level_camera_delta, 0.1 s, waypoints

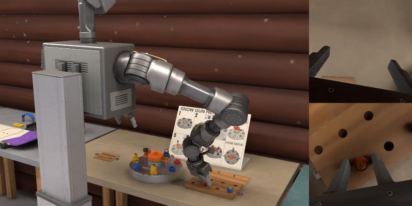R 228 750 1568, 35 90 26, 61 0 -79, 40. L -162 615 2050, 29 88 37, 79 0 -62, 110. Base. Camera 788, 0 23 97, 100 1 0

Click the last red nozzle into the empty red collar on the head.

R500499500500500500472 L500500500500500500500 B500500501
